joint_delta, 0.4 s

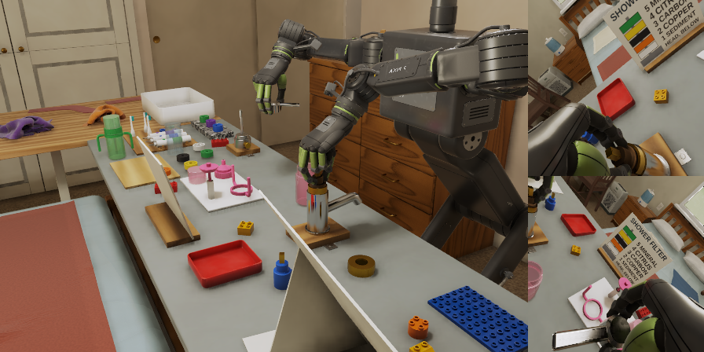R joints 91 76 -73 133 -99 72 -144, 395 -234 222, 1 0 -100, 92 40 1, 30, tips 15 23 124, 24 68 125, 7 68 125, -10 43 56, -22 42 50. L joints 109 40 -111 122 60 -72 90, 463 117 150, 0 0 -100, -100 0 0, 16, tips 15 -30 124, 24 -61 125, 6 -61 125, -10 -40 64, -21 -39 58. Torso joints 379. Base. Camera 975 949 546, -39 -84 -37, -90 43 -4

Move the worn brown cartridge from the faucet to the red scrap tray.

R501501501501501500500485t502528491i498488496m499486495r500500500l501499501 L517504515500526490485484t504469486i497517494m499513494r500500496l501500496 B500500500
